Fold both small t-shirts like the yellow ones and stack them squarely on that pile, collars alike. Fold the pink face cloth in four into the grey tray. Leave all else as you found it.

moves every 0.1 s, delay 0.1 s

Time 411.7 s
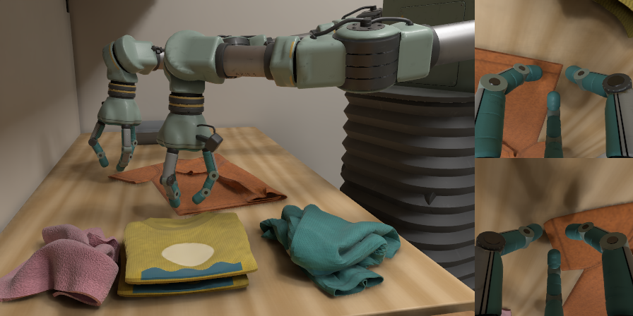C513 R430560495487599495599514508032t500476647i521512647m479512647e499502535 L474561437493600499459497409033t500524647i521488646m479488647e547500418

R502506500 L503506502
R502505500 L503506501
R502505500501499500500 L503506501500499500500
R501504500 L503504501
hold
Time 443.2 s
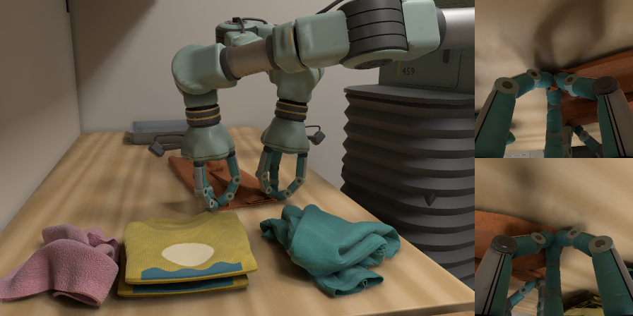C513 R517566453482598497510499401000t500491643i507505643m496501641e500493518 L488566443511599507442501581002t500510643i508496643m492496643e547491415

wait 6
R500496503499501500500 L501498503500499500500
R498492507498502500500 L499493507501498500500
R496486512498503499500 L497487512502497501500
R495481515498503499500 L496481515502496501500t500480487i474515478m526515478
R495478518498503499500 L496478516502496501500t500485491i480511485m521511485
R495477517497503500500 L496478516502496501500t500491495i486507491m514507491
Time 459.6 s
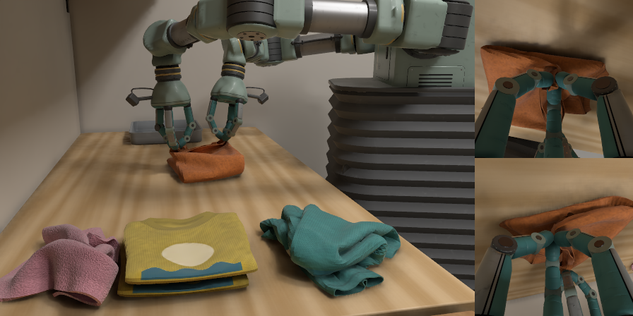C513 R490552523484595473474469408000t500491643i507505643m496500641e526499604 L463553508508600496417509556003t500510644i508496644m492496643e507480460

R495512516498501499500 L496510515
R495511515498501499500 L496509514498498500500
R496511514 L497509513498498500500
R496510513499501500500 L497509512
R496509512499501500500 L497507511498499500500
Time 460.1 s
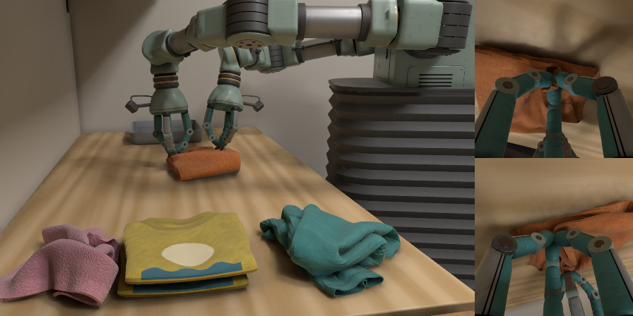C513 R488557530485594470472467410000t500491643i506505643m496500641e529504609 L461558514508599492416511554003t500510644i508496644m492496643e507484471

R497506508499501500500 L498504507
hold
L502500501
hold
hold
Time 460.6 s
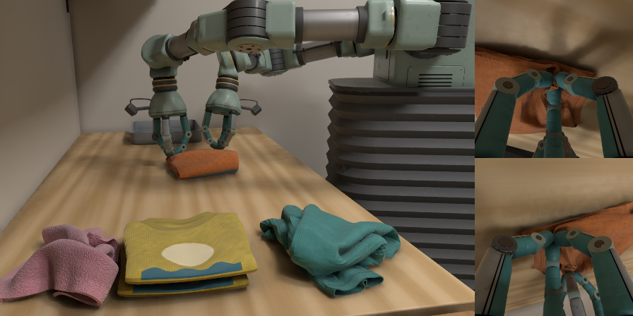C513 R487560533484594470471466410000t500491643i506505643m496500641e530507612 L460560517509599491416512553003t500510644i508496644m492496643e507486476

hold
hold
hold
L501499501
hold
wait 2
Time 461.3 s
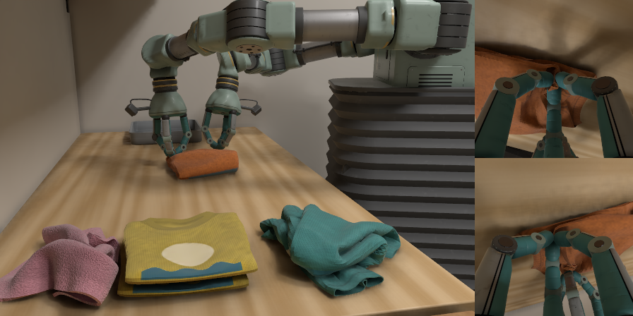C513 R487560533484594470471466410000t500491643i506505643m496500641e530507612 L459560517509599491416512553003t500510644i508496644m492496643e507486477

hold
R500499503 L500499503
R499500506 L499499506
R497500509 L497499509
R496501511 L496499511
R496500510 L496499511
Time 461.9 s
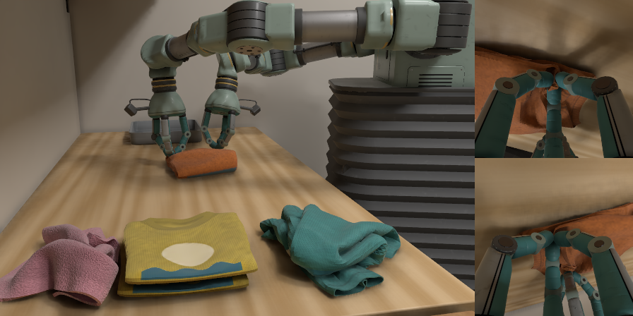C513 R486560534484594470472466410000t500491643i506505643m496500641e531507613 L458560519509599491416512553003t500510644i508496644m492496643e507487479

R497500509 L498499510500500500500
R498500505 L500499506
hold
hold
hold
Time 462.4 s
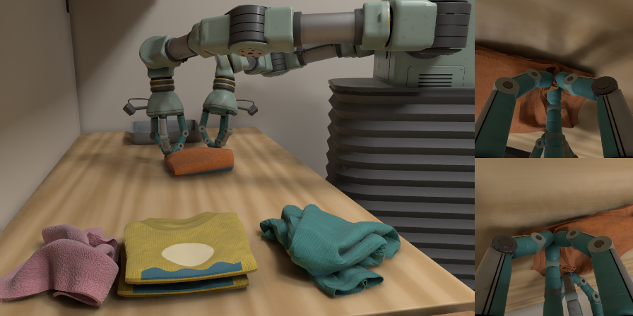C513 R485561537484594470471466410000t500491643i506505643m496500641e532507615 L457560523509599491416512553003t500510644i508496644m492496643e508488486

R501498500
hold
hold
R501498501
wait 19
R503492496 L503493496
R504484492501500500500 L505487492501500500500
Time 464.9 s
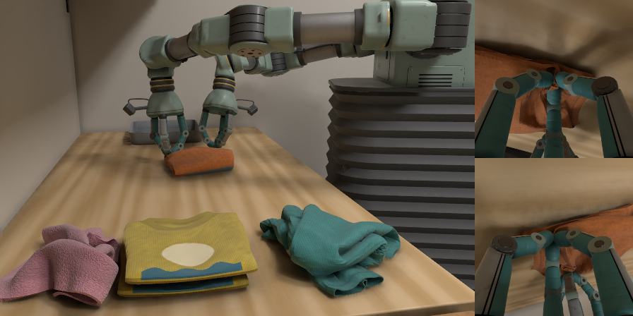C513 R485560538484594470471466410000t500491643i506505643m496500641e532507615 L457560523509599491416512553003t500510644i508496644m492496643e508488486

R506476488502499500500 L506480489502501500500
R507472486502499501500 L507476487503501501500
R508468483503498501500 L507472485503502501500
R509465482e491476485 L507469484503502500500
R509461481503498501500e491473483 L508467484503502500500
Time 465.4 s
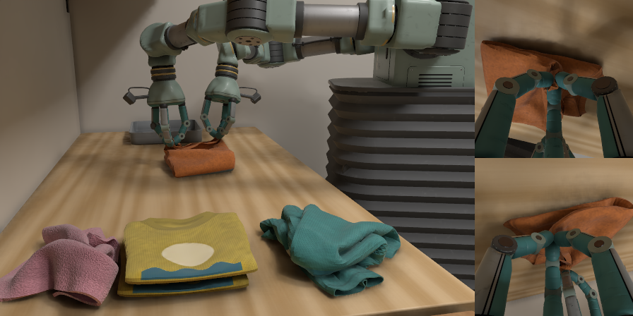C513 R487550532484595472473468409000t500491643i506505643m496500641e529500612 L459552518508599494417510555003t500510644i508496644m492496643e507482477

R509460481503498501500e491472480 L508465483503502500500
R509459481 L508465483503502501500
R509460482502498501500 L508466484503502500500
R508463484 L508469486503501500500
R508467486501498500500 L507471488503501500500
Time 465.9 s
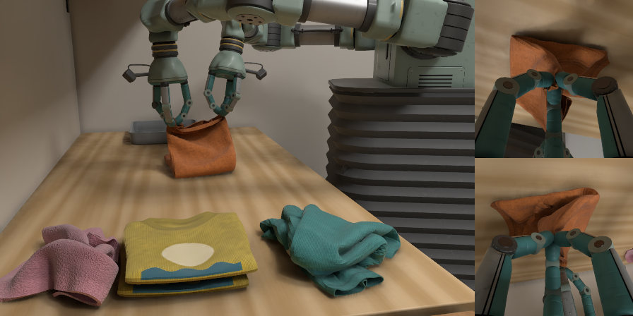C513 R490533524483595475476472407000t500491643i507505643m496500641e525485604 L461537511507600498419507558003t500510644i508496644m492496643e508471463

R506472488501499500500 L506475490503501500500
R506476490501499500500 L505479491
R504483494 L504486494501501500500
hold
hold
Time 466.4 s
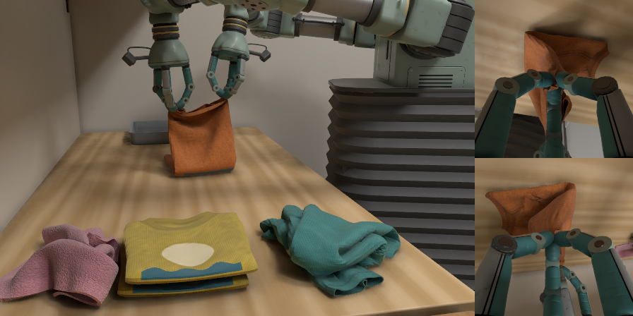C513 R492524520484596476477473407000t500491643i507505643m496500641e525477600 L463529507507600501419505559003t500510644i508496644m492496643e510467458

hold
hold
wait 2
L501499501
hold
R501500501
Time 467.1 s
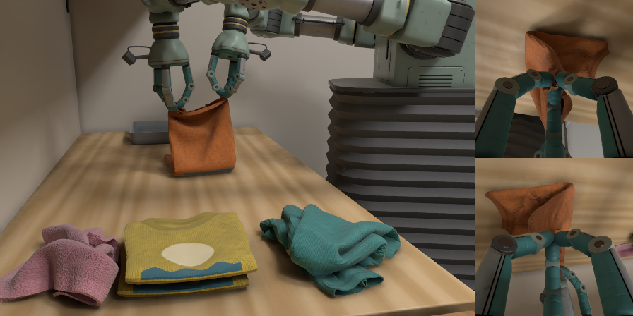C513 R492524520484596476477473407000t500491643i507505643m496500641e525477600 L463529507507600501419505559003t500510644i508496644m492496643e510467458

hold
hold
hold
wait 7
R501495501500500501500 L502496502
R501492502 L501494503500500501500
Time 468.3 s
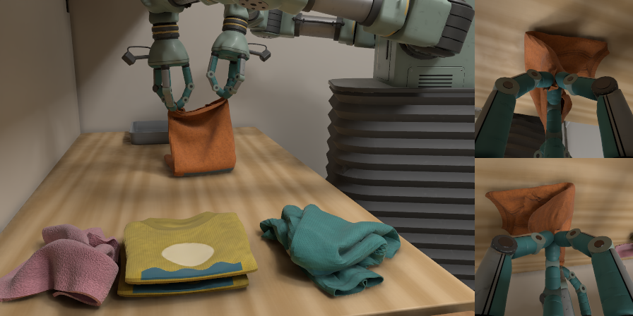C513 R492524520484596476477473407000t500491643i507505643m496500641e525477600 L463529507507600501419505559003t500510644i508496644m492496643e510467458

R500490503 L501492504
R500491504 L500492504
R499492505 L500494504
R499494506 L500495505
R498497507 L499498506
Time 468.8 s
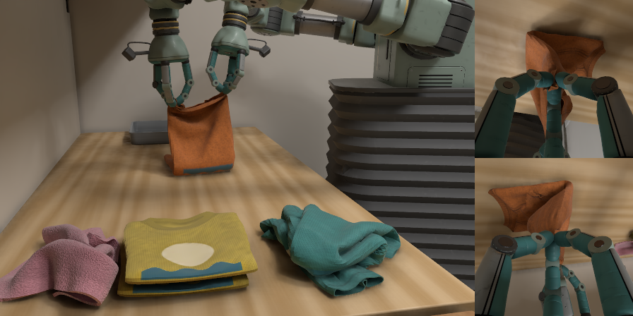C513 R491521521483596476478473406000t500491643i507505643m496500641e525475601 L462527509507600501419505559003t500510644i508496644m492496643e510466459

R498501508 L499500507
R498506510499500501500 L498505508499499501500
R497510512499501501500 L498508510
R496515514 L497513511498499501500
R495519515499501500500 L497516512
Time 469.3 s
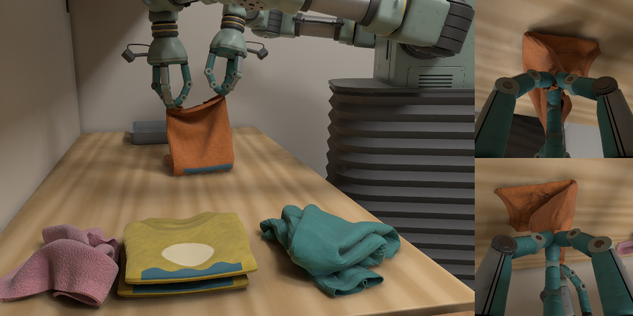C513 R490524526482595475477472407000t500491643i507505643m496500641e526478605 L461529512506600500419505558003t500510644i508496644m492496643e509467464

R494523517499501500500 L496519513498499501500
R494526517499501500500 L496521514
R494527517499502501500 L496522514499498501500
R494527515 L497522514
R495525514 L497521513499499501500
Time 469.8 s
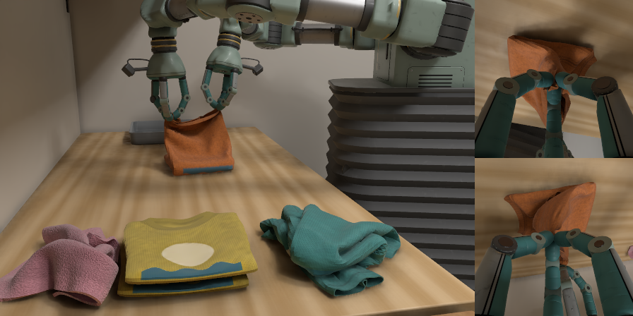C513 R487535533481595474476470408000t500491643i506505643m496500641e528487611 L459539518505600498418505557003t500510644i508496644m492496643e508473471

R495524513499501500500 L498520512499499500500
R495523513e505525509 L497519511499499501500
R495522512499501500500e505526507 L498519510499499501500
R496521510499501500500e505524506 L498518509499499501500
R497521509 L499517508
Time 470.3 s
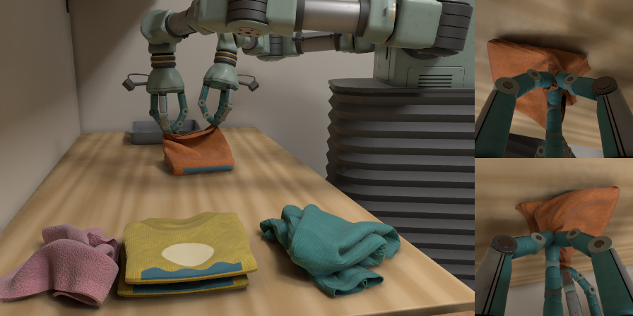C513 R484545538481595473475469408000t500491643i506505643m496500641e529495614 L457547523505600497417506555003t500510644i508496644m492496643e507478477

R497520509499501500500 L498516508
R497519508499501501500 L499516508500499501500
R497517508 L499515507
R497516506 L500513506499499501500
R498515506500501500500 L500512505
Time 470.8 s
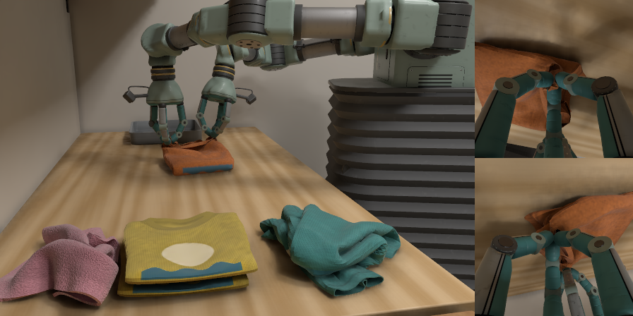C513 R483553541481594472474468409000t500491643i506505643m496500641e531502617 L456554526504600496416505554003t500510644i508496644m492496643e508484483

R498514505 L500511505
R499513505500501500500 L501511504500499500500
R499512504499501500500 L501511504
R499508503
hold
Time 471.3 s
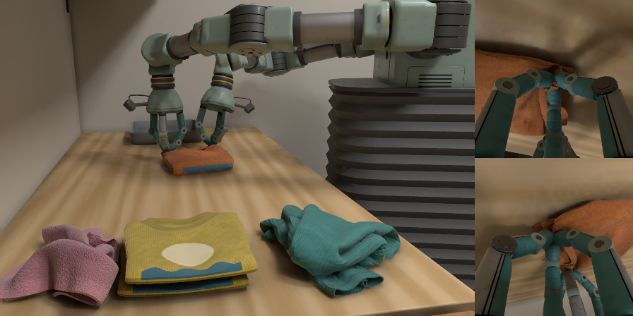C513 R482559543480594472473467410000t500491643i506505643m496500641e533507618 L455559528504600496416506553003t500510644i508496644m492496643e508488488

hold
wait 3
R501498499 L503499498
hold
R501498498
L502498498
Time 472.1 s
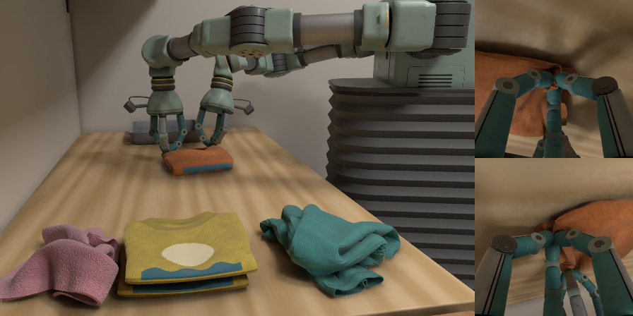C513 R481560544480594472472467410000t500491643i506505643m496500641e533508618 L455560529504600496416506553003t500510644i508496644m492496643e508489488

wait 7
R501499500
hold
hold
hold
R501499501 L502499500
R500499502t500517489i479487483m519491486 L502499501t500494497i491505495m509505495
R500498503t500502498i495496496m502501499 L502499503t500502500i501499500m499499500
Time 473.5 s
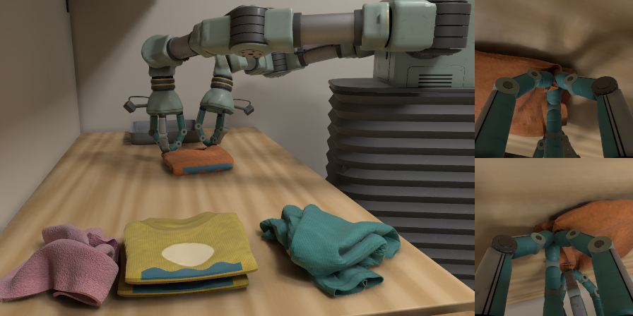C513 R481560543480594472472467410000t500491643i506505643m496500641e533508618 L455560528504600496416506553003t500510644i508496644m492496643e508489488

R500498504t500492503i508503503m490508505 L502499504t500507503i507496503m493495503
R500498504t500490503i511505504m487510506 L502499504t500509503i509494503m491494503
R500498505501500501500t500487503i514507504m484511506 L501499505t500509502i510494503m490494503
R500498505503500501500t500494501i507504502m492505502 L501499505501501501500t500505500i505497501m494497501
R499498507504499501500t500496500i504502500m496503500 L500499507503501501500t500504500i504498500m496498500
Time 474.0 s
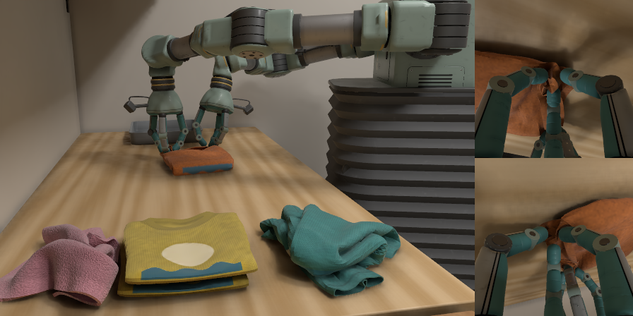C513 R481560545480594472472467410020t500481646i516509646m485509646e534508619 L455560530504600496416506553021t500519647i516491647m484491646e509489491

R497498508506499501500t500498500i503502500m497501500 L499498509504502501500t500503500i503498500m497498500
R497498509506499501500m498501500 L499497510505502501500t500503500
R497497508506499501500t500497500i503502500m497501500 L499497511505502501500t500503500i503498500m497498500
R498496506506499501500m498501500 L500496507505501501500
R499494503506499501500t500497500i502501500m497502500 L501496504504501501500t500503500i503499500m497499500
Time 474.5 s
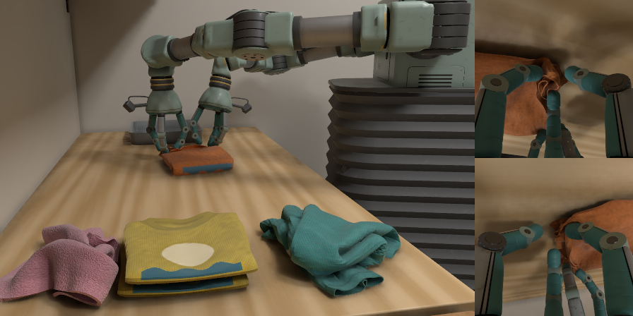C513 R480560549479595479474473407032t500476647i521512647m479512647e533506619 L453560535503600501417502556032t500524647i521488647m479488647e510490494

R501492500505499501500i502501500 L502493500i502499500m498499500
R502490498505499501500t500497500i503501500m497502500 L503490499502500500500t500503500i502499500m497499500
R502486497504499501500i502501500 L503485499502500500500m498499500
R502483496504499501500t500497500i503501500m498501500 L503482499502500499500t500503500i502498500m497498500
R503480494504498501500i502501500 L503480499502500499500m498499500
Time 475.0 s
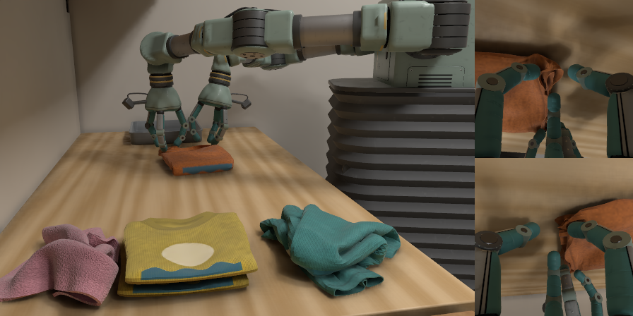C513 R479557550478597485475480405040t500472647i524514647m476514647e531501617 L453557536503600505417500556039t500528647i524486647m476486647e509489493

R504479492503498501500i501501500 L504480498502500499500m499499500
R503485494502499501500 L504484499
R502491497
hold
R501498500
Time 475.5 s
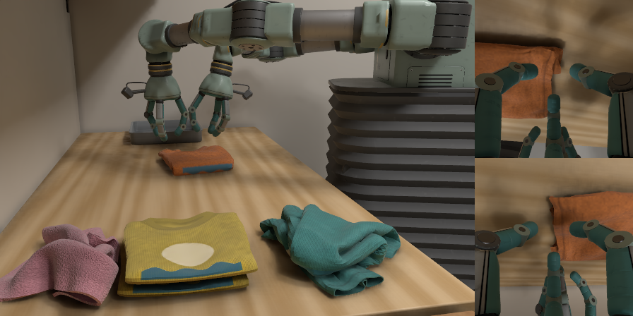C513 R480550548477597489477484404043t500470647i526515647m475515647e530496615 L453550536504600507417499556044t500530647i525485647m474485647e509485491

hold
hold
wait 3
R501499499 L503499497 B500500499
R501499496501499500500 L502499494500499501500 B500500497
R500499492 L502499490500498501500 B500500493
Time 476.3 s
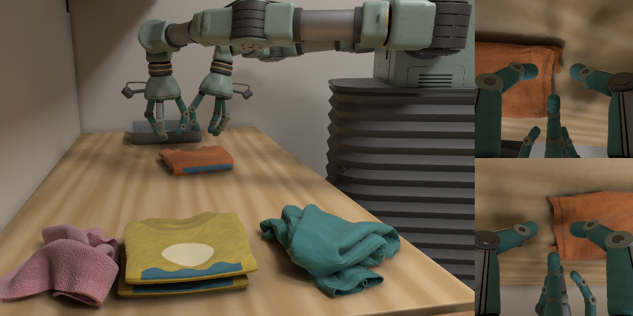C513 R480550548477597489477484404043t500470647i526515647m475515647e530496615 L453550536504600507417499556044t500530647i525485647m474485647e509485491

R499498488500497500500 L502498486500497500500 B500500489
R499498484500497500500 L502498481500497500500 B500500486
R498498481500496500500 L501498477500496500500 B500500483
R498499478500495500500 L501498473500496500500 B500500480
R497499476500495500500 L501499471500495500500 B500500478
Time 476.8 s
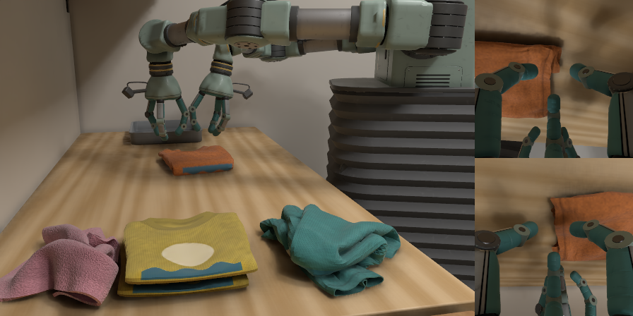C513 R480550548478597489477484404043t500470647i526515647m475515647e531496614 L453550537504600507417499556044t500530647i525485647m474485647e506484487

R498499475500495501500 L501499469500495500500 B500500478
R498498474500495501500 L501499468500494500500 B500500477
R498498474500494501500 L501498469500495500500 B500500477
R497498476500495500500 L501498470500495500500 B500500478
R498499477500495500500 L501499473500495500500 B500500481
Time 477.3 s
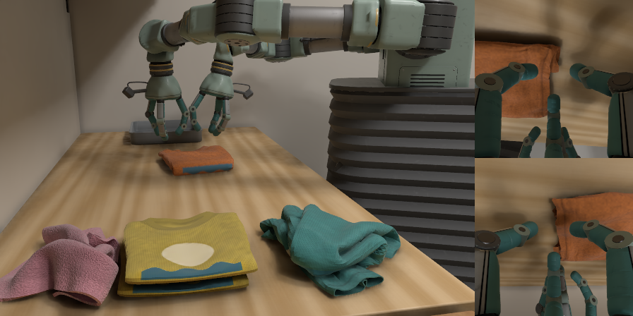C513 R480550549477597490477484404043t500470647i526515647m475515647e536496611 L454550537504600507418499557044t500530647i525485647m474485647e500482482

R498499480500496500500 L500499475500495500500 B500500483
R499499483500496500500 L501499479 B500500485
R499498487 L501498484500497500500 B500500488
R500498491500498500500 L501498489 B500500493
R500498495 L501498494 B500500497
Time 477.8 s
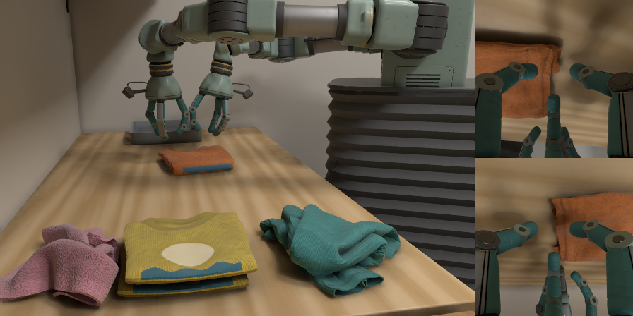C513 R480551549477597490477484404043t500470647i526515647m475515647e538496610 L454551537504600507418499557044t500530647i525485647m474485647e498482479

hold
hold
hold
R502499501499504499500 L501498500500503500500
R503499500498507499500 L501498499500506500500
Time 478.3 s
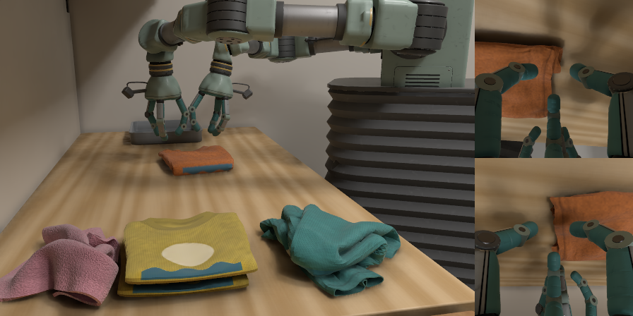C513 R480550548477597490477484404043t500470647i526515647m475515647e538496609 L454550536504600507417499556044t500530647i525485647m474485647e498482479

R503499500497510498500 L501499499500508499500
R503499500497512498500m499501500 L501499499499509499500i501500500
R503499500497513498500 L501499499499510499500
R503499500496514497500 L501499499499511499500
R503499499496516497500 L501499499500512499500
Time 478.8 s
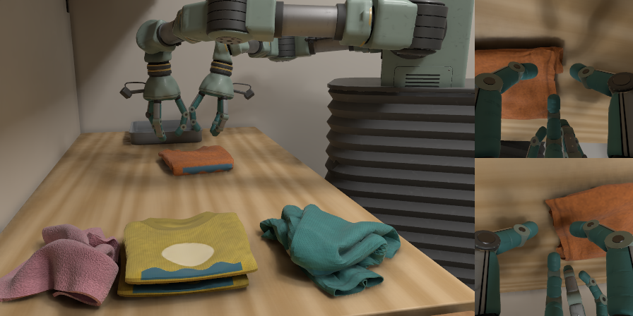C513 R481551548479597489460481410044t500470647i526515647m474515647e538495609 L453551536506600506426500567044t500530647i526485647m474485647e498482481

R503500499495517497500t500499500i501500500 L501500499500513499500t500501500m499500500
R503500499495519497500 L501501498499514499500
R503501499495519496500 L501501498499515499500
R502501499494520496500 L502501498499516499500
R501502498494521496500 L502501498499516499500
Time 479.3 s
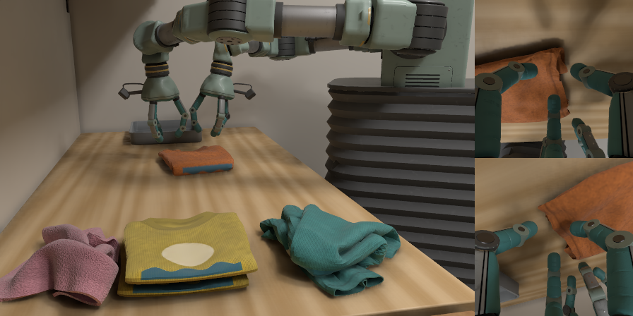C513 R481551547480597488439478424045t500469647i527515647m474516647e538494609 L453551535509600504440502580045t500531647i526485647m473485647e498482483

R501502497494522496500 L502502498499516499500
R501502497495522496500 L502502498499516498500
R501502497496522496500 L503502498499516498500
R500502497496522495500 L504503498499516498500
R499503497496521495500 L505503498499515498500
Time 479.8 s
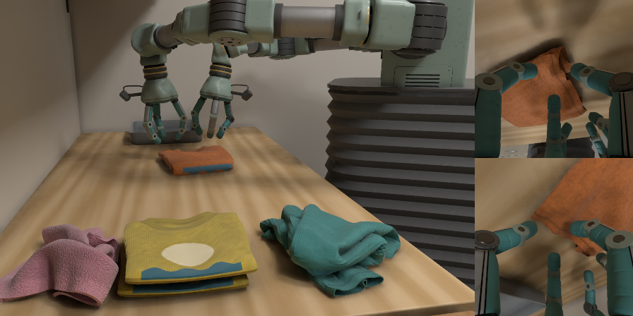C513 R481553546482597486417478449045t500469647i527515647m474516647e537494608 L453553534511599500460504592045t500531647i526485647m473485647e498482486

R499503496496519496500 L505504498499513498500
R499504496496517497500 L506504499499512498500
R499504496497516497500 L506504499499512498500
R499504496497515497500 L507504499499511498500
R499504496497514497500 L506503499499510499500
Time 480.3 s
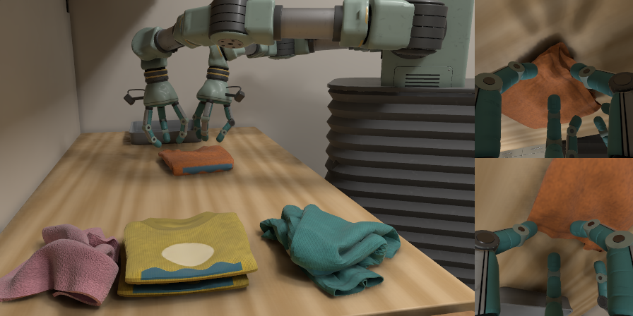C513 R480555544484598486405481474045t500469647i527515647m474516647e536493606 L455555533514599496479507598045t500531647i526485647m473485647e498483488

R499503497498513497500 L506503499499509499500
R499503497498511498500 L506502499499508499500
R499501498499507498500 L505502499
R500500499499504499500
R501499500
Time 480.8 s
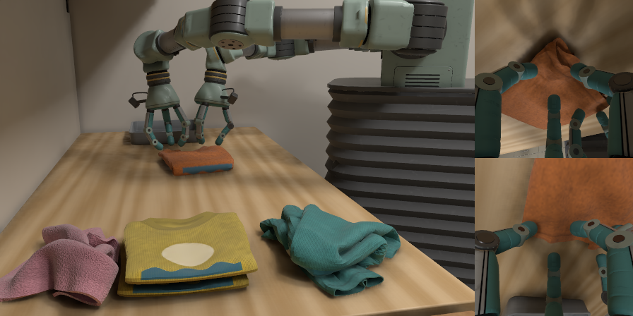C513 R479557543485598485402484491045t500469647i527515647m474516647e536494603 L456557533515599493490508599045t500531647i526485647m473485647e499484489

L502498500
hold
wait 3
R502498502 L502498501
hold
hold
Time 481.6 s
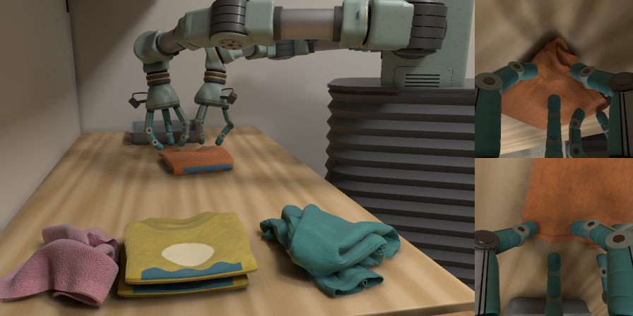C513 R479557543485598485402484491045t500469647i527515647m474516647e536494603 L456556533515599494490508599045t500531647i526485647m473485647e499484490

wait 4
R501500500 L502500500
R501503500 L502503500
R502505500 L502505500
R502506500 L502506500
R502505500500500501500 L502505500
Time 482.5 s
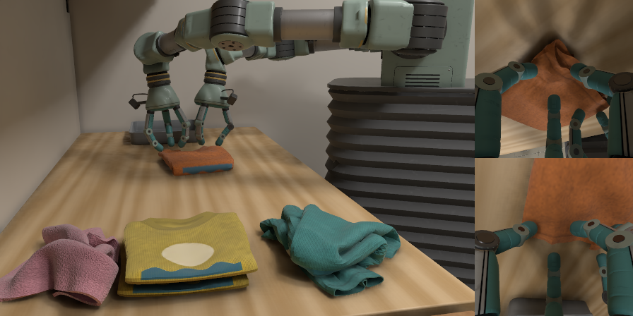C513 R479558543485598485402484491045t500469647i527515647m474516647e536494604 L456558533515599494490508599045t500531647i526485647m473485647e499485490

R501505500 L502505500501501500500
R501506500 L502506500
R501506501 L502506499
R502506500 L502506499
R502505501 L502506500
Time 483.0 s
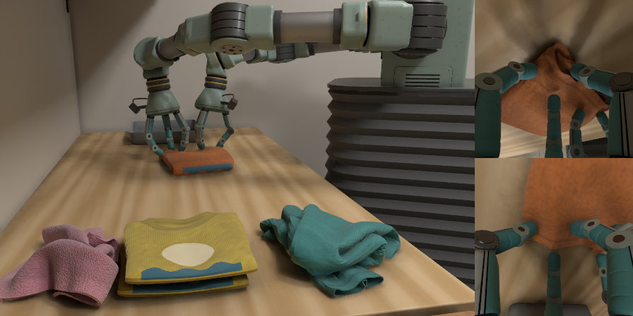C513 R479561543485598485402483491045t500469647i527515647m474516647e536496604 L456561533515599494491507599045t500531647i526485647m473485647e499487490

R502505500 L502506500
R501505501 L502505500
L502503500
hold
hold
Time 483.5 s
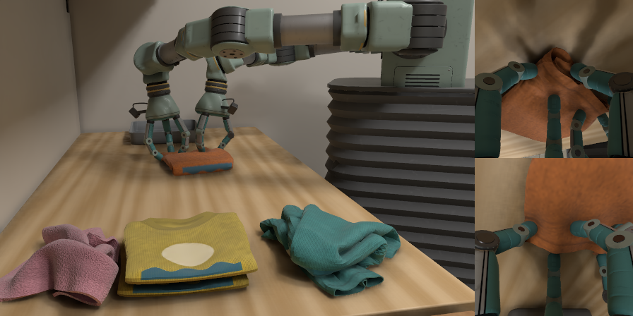C513 R479563543485598485402483491045t500469647i527515647m474516647e536498604 L456563533515599494491507599045t500531647i526485647m473485647e499489491

hold
R501499500
R501500500 L503500499
R501501500 L503501499
R501501500 L503501499
R501501500 L503501500
L503501500
